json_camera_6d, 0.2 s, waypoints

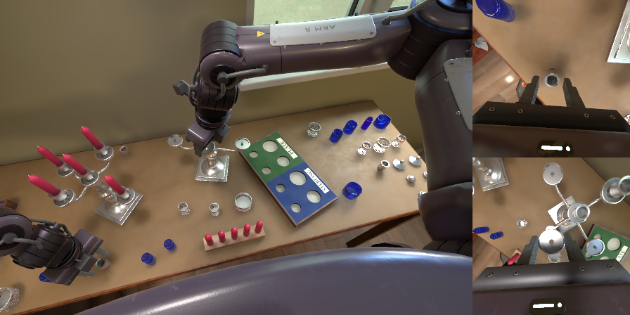R -82 -33 583, -22 42 88, 53 -71 47, 46. L -382 287 604, 0 56 83, 42 -75 50, 42. Base. Camera 1498, 0 -56 -83
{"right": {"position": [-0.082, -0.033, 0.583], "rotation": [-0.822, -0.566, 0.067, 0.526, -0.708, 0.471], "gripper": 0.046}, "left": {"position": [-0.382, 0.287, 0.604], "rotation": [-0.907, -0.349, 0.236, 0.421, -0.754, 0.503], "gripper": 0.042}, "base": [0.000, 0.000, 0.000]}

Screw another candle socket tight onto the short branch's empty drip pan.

{"right": {"position": [-0.094, -0.032, 0.597], "rotation": [-0.821, -0.567, 0.064, 0.526, -0.708, 0.471], "gripper": 0.039}, "left": {"position": [-0.381, 0.297, 0.623], "rotation": [-0.906, -0.351, 0.236, 0.423, -0.754, 0.502], "gripper": 0.042}, "base": [0.000, 0.000, 0.000]}
